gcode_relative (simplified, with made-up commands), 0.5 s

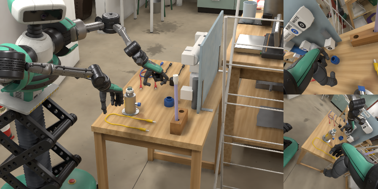R 437 -70 918, 1 -1 -100, 12 99 -1, 59, tips 15 10 124, 21 84 125, 4 84 125, -12 85 122, -27 84 111. L 540 250 878, 1 -1 -100, -89 -46 0, 29, tips 16 -17 107, 16 -77 108, 6 -43 74, -10 -40 66, -22 -39 59. Base. Camera 1074 -1441 1760, -30 83 -46, 94 33 -2

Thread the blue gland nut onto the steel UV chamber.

T1 G91 G1 X0.0 Y0.0 Z0.0 A0.0 B0.0 C0.0 S59.2
T2 G91 G1 X34.1 Y26.4 Z-16.7 A-0.4 B0.2 C19.5 S28.8
